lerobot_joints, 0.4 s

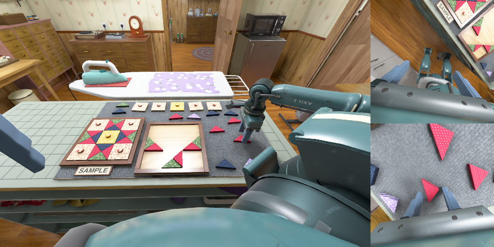R joints 103 106 -113 120 -98 83 -34, 277 -473 41, -1 0 -100, 76 -65 -1, 49. L joints 146 37 -100 120 -40 90 -101, 269 106 332, 0 0 -100, 0 -100 0, 110. Torso joints 397. Base. Head -35 43. Camera 97 -48 470, 60 -42 -68, -58 -82 0
{"right_j1.pos": 102.7, "right_j2.pos": 105.8, "right_j3.pos": -112.6, "right_j4.pos": 119.7, "right_j5.pos": -97.9, "right_j6.pos": 83.0, "right_j7.pos": -34.5, "right_grip.pos": 45, "left_j1.pos": 145.7, "left_j2.pos": 36.7, "left_j3.pos": -100.3, "left_j4.pos": 120.2, "left_j5.pos": -40.0, "left_j6.pos": 89.9, "left_j7.pos": -100.7, "left_grip.pos": 100, "t1.pos": 396.7, "forward.pos": 0.0, "left.pos": 0.0, "turn_left.pos": 0.0, "pan.pos": -35.2, "tilt.pos": 43.0}

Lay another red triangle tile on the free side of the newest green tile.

{"right_j1.pos": 100.8, "right_j2.pos": 104.8, "right_j3.pos": -115.0, "right_j4.pos": 118.9, "right_j5.pos": -99.3, "right_j6.pos": 78.9, "right_j7.pos": -34.0, "right_grip.pos": 45, "left_j1.pos": 145.7, "left_j2.pos": 36.7, "left_j3.pos": -100.3, "left_j4.pos": 120.2, "left_j5.pos": -40.0, "left_j6.pos": 89.9, "left_j7.pos": -100.7, "left_grip.pos": 100, "t1.pos": 396.7, "forward.pos": 0.0, "left.pos": 0.0, "turn_left.pos": 0.0, "pan.pos": -35.0, "tilt.pos": 43.0}
